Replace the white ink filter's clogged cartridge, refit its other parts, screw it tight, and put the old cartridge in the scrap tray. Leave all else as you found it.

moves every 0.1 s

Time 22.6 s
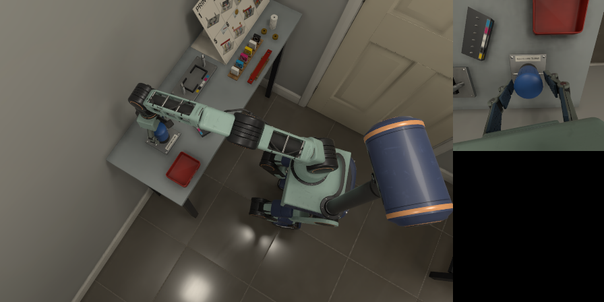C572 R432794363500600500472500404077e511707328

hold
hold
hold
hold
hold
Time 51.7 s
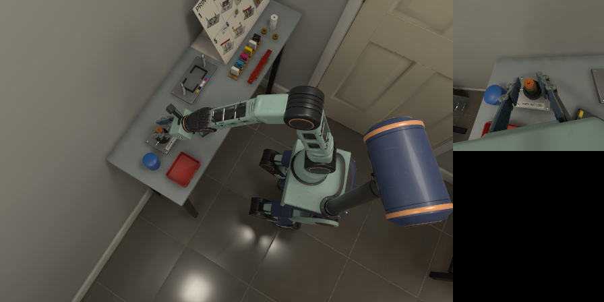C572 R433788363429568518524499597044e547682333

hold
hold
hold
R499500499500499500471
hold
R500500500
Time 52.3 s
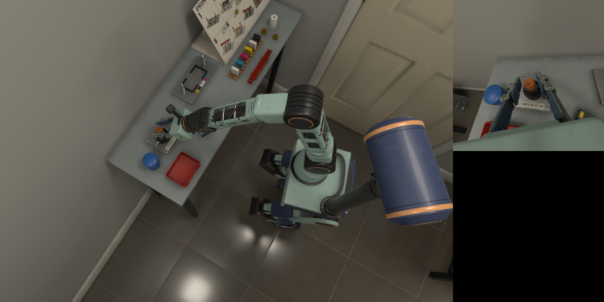C572 R433788363429568517523499597035e547682334

hold
hold
hold
hold
R500500501500501500504
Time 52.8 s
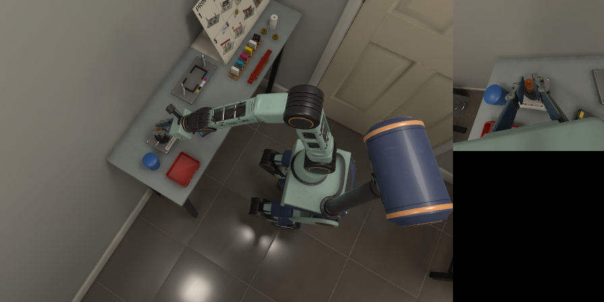C572 R433788363429568517523499597021e547682334

hold
R501500500500500500500
hold
hold
hold
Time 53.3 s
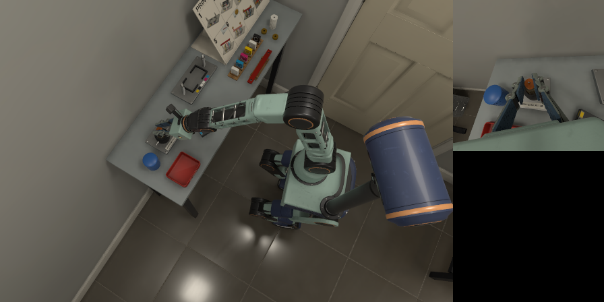C572 R433788363429568517523500597021e547682334

R500491501
R501481502
R503473507499501500500
R504474516499503500500
R507483529500505500500
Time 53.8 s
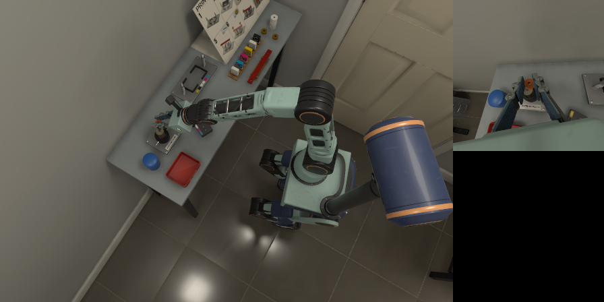C572 R434778367430569519526500597021e553680336

R510495541500508500500
R512505547500509500500
R512514545500509500500
R510528535501507500500
R507540523501505500500
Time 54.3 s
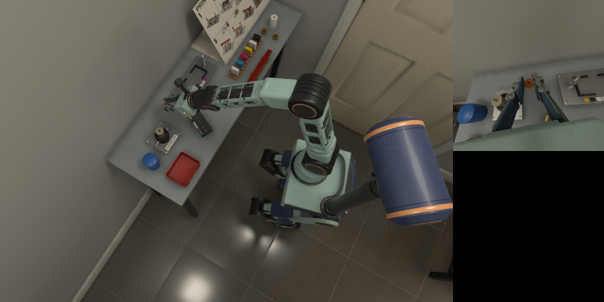C572 R440786389433569529540500592021e551681341

R503544512
R501541504
R501535500
R500528499
R500521499
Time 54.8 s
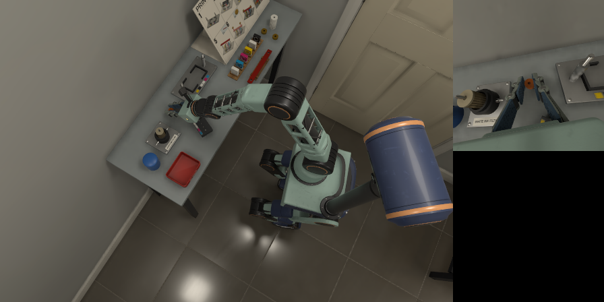C572 R441805391433568530541499591021e537688343

R500514500
hold
hold
R500500500
hold
hold
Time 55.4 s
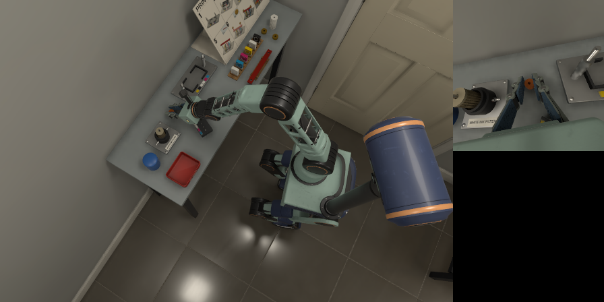C572 R441808391434568530541499591021e534690344

R500502500
R500503500
R500504500
R500504500
R500504500
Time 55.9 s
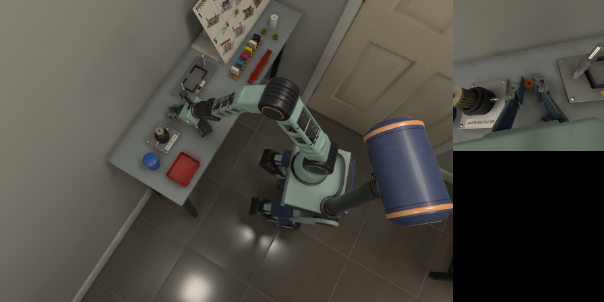C572 R440809391433568530541500591021e533690344

R500500500
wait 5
R500500500500500500522
hold
hold
hold
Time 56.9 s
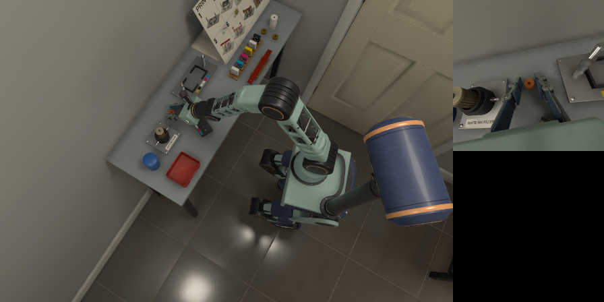C572 R440809391434569530541500591040e533690344

hold
hold
R501491500500501501508
R501480500
R500468499
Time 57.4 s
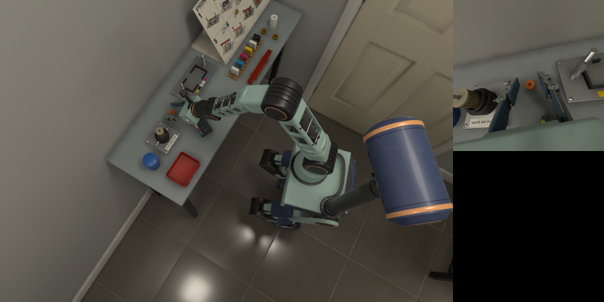C572 R441805391433568530541500591052e536689343

R499460499
R501455492500498501500
R504458482500497502500
R507469469501495503500
R508483457502492504500
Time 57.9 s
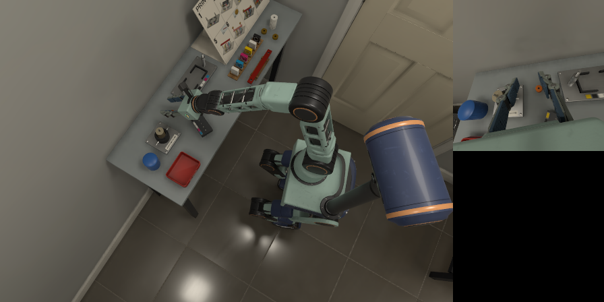C572 R442784383430566528537500593052e552680338

R509494454502492505500
R508499455501492505500
R503505462501493504500
R496510473501495503500
R487515485500497501500
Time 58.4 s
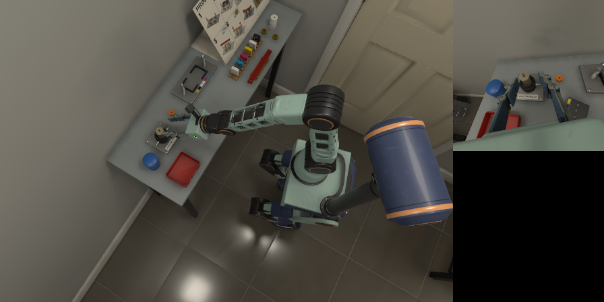C572 R445784362422559520525500597052e557678332

R482518496500498500500
R480518503
R482516504
R486512503
R490509502
